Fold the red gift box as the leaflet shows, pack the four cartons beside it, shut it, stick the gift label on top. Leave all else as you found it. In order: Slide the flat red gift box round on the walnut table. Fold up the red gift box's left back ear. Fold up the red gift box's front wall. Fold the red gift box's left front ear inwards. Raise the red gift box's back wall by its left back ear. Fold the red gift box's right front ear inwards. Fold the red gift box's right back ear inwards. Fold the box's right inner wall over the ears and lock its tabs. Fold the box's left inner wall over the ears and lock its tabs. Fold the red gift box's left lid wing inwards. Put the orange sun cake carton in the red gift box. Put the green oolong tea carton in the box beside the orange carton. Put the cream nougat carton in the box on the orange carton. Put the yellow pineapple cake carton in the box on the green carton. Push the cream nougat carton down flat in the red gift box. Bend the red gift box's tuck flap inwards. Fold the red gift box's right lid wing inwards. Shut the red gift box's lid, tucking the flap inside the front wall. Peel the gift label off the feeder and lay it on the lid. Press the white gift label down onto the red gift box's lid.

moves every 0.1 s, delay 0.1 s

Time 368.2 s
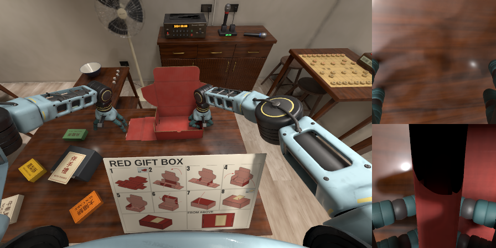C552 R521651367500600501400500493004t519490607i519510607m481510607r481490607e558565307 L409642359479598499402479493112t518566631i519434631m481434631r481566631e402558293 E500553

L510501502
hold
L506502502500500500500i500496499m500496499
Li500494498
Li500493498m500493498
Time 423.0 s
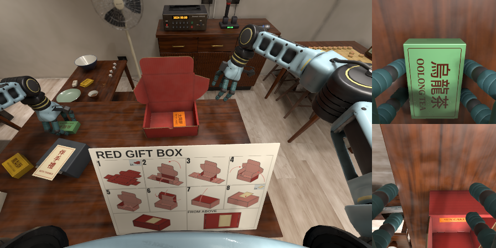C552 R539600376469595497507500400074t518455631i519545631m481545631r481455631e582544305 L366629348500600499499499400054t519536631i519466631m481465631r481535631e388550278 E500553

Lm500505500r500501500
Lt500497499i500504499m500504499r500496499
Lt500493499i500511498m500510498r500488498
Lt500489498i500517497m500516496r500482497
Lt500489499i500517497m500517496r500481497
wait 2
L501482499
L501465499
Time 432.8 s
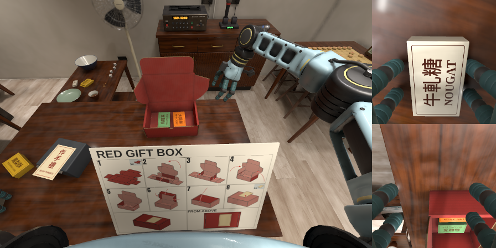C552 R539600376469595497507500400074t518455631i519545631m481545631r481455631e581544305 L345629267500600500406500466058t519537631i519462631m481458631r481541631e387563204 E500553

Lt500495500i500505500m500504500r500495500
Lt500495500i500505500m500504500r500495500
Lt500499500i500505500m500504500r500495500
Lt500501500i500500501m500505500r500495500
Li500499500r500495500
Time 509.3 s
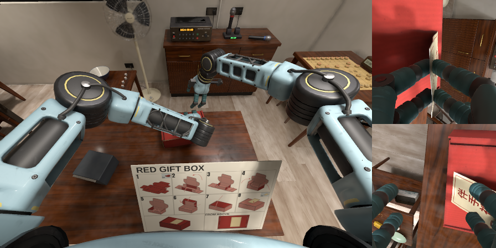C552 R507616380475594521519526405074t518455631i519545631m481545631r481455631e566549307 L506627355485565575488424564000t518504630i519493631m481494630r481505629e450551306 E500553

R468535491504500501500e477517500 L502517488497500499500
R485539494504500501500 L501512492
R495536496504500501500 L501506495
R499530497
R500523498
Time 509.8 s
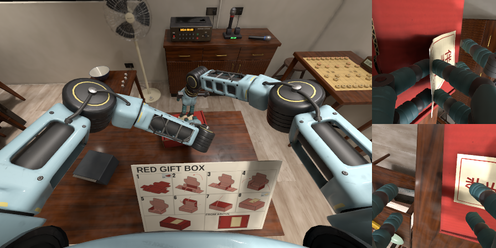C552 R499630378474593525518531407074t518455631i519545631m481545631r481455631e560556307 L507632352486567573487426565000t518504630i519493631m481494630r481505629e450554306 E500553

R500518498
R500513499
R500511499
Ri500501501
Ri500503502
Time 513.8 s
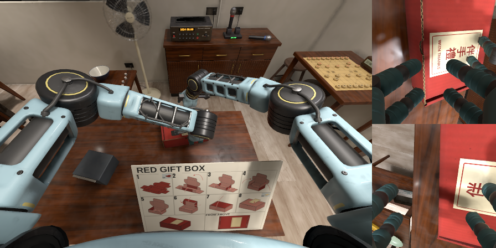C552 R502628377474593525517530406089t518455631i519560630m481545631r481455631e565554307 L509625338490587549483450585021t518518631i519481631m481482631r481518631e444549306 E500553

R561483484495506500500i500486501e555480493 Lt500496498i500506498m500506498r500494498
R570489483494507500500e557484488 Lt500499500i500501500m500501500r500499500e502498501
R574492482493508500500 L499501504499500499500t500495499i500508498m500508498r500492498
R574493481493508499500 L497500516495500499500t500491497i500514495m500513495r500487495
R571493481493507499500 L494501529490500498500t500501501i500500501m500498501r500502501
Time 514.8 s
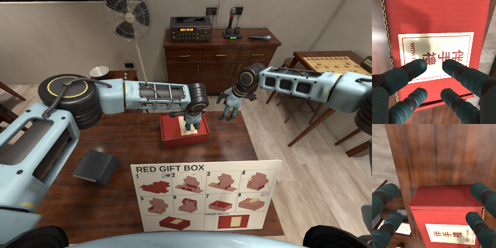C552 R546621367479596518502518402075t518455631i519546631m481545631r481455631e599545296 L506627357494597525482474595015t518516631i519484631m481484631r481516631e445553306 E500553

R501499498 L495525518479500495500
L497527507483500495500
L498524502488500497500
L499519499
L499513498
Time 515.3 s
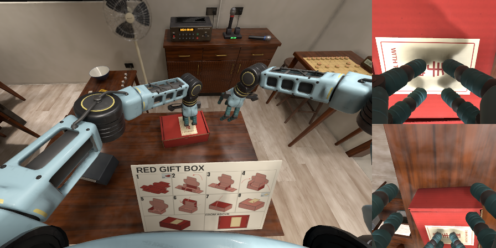C552 R547621366479596517502518402075t518455631i519546631m481545631r481455631e599545296 L505636361499600503481497598016t518516631i519484631m481484631r481516631e456562304 E500553

L499508498
R499500499
hold
hold
L499506498499500499500
hold
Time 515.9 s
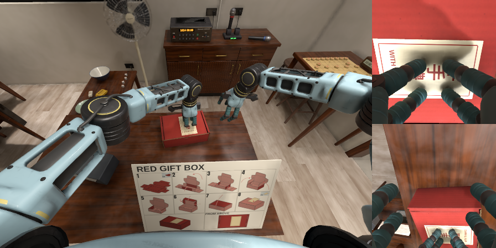C552 R547621367479596517502518402075t518455631i519546631m481545631r481455631e599545297 L505637362499600503481497598016t518516631i519484631m481484631r481516631e457563305 E500553

hold
Lr500499500
R499500500 Lr500499500
R499500501 Lr500499501
hold
R499500501 Lt500500501
hold
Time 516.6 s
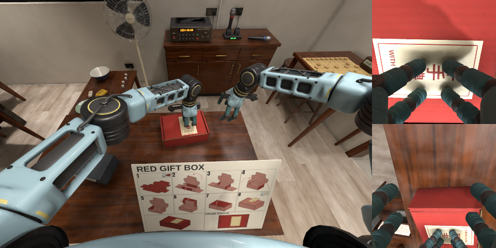C552 R547621367479596517502518402075t518455631i519546631m481545631r481455631e599545297 L505637362500600503481497598016t518516631i519484631m481484631r481516631e457563305 E500553

Lr500500501
hold
L499506497t500503500i500498500m500498500r500503500
L499506497499500500500t500517500i500484500m500484500r500516500
L499506497500500501500t500533499i500468499m500468499r500533499
Lt500549496i500452496m500452496r500549496
L498506499t500545494i500454494m500453494r500548494
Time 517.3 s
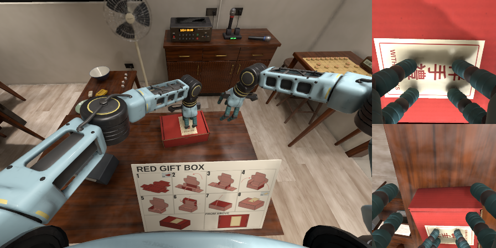C552 R547621367479596517502518402075t518455631i519546631m481545631r481455631e599545297 L505637362499600503481497598067t518543631i519460631m481462631r481537631e456563305 E500553

L498506499500500500500t500521497i500472496m500462492r500539492
Lt500497502i500497500m500476492r500519495
L499502497t500489504i500507503m500490497r500503500
L499503496t500486504i500518505m500515505r500480506
L499505496t500482504i500526505m500529507r500469507
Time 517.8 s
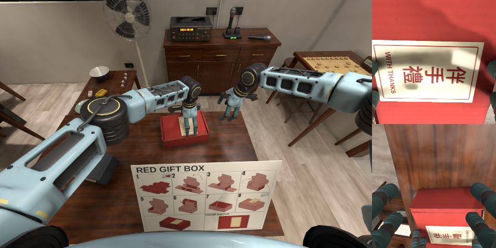C552 R547621367479596517502518402075t518455631i519546631m481545631r481455631e599545296 L505638362499600503481496598109t518562629i519436628m481431626r481568627e456563304 E500553

Lt500478503i500531504m500536506r500465505
Lt500481503i500529503m500530503r500472503
L498509501t500490501i500518502m500518502r500484502
L498509502t500497500i500510501m500511501r500493501
L498508502t500499500i500508501m500508501r500496501
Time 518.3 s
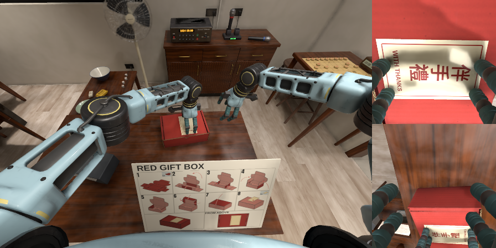C552 R547621368479596517502518402075t518455631i519546631m481545631r481455631e599546298 L505638362499600504481496598087t518550631i519446631m481446631r481549631e457564305 E500553

Lt500500501i500506501m500507501r500498500
L498507501t500501500i500505501m500506501r500500501
Lt500502500i500504501m500505501
Lm500504501r500501500
L498506501t500503500i500503501r500502500
Lm500504501
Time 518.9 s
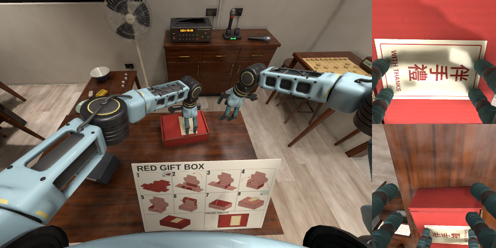C552 R547621368479596517502518402075t518455631i519546631m481545631r481455631e599545298 L505638362499600504481496598089t519550631i519445631m481444631r481548631e456564305 E500553

hold
Lm500504501r500503500
L498507500
Lt500502500i500503501
hold
Lm500503501
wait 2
L498496500
L496485499500499500500
L485475494502495500500r500503500
L472468484505490499500i500501500m500501500r500503500
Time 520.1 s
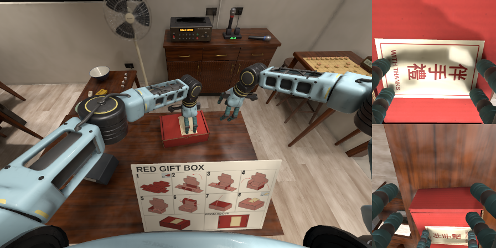C552 R547622367479596517502518402075t518455631i519546631m481545631r481455631e599545296 L504635361499600504479496598089t519553631i519447632m481447632r481551631e452561304 E500553

L458467473508485499500
L449469467510482498500e422474497
L445471465510480498500
L444473465510479498500
L444474464510479498500
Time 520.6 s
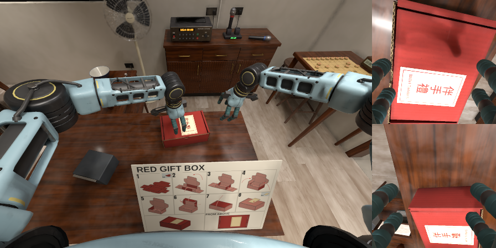C552 R547621367479596517502518402075t518455631i519546631m481545631r481455631e599545296 L486622351498598518457483589089t519553631i519447631m481447631r481553631e422551303 E500553

L445474465510479498500
L449476467509481498500
L456479472507483499500
L470486480505488499500
hold
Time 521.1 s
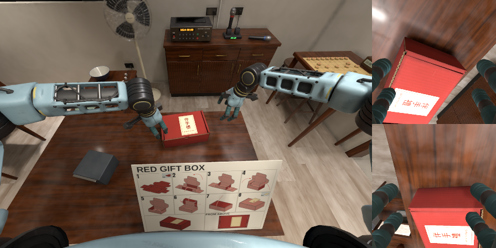C552 R547621367479596517502518402075t518455631i519546631m481545631r481455631e600545297 L468613339495595530437474573089t519553631i519447631m481447631r481553631e402547292 E500553

hold
hold
hold
hold
hold
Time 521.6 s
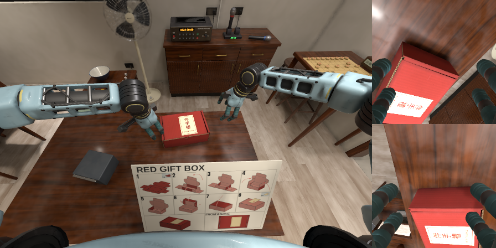C552 R547621367479596517502518402075t518455631i519546631m481545631r481455631e599545296 L466613338495595530435474571089t519553631i519447631m481447631r481553631e400546291 E500553

hold
hold
hold
hold
hold
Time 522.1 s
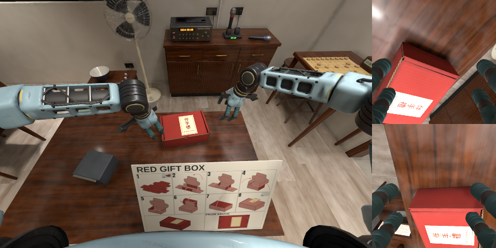C552 R547621367479596517502518402075t518455631i519546631m481545631r481455631e599545296 L466613338495595530435474571089t519553631i519447631m481447631r481553631e400546291 E500553

done
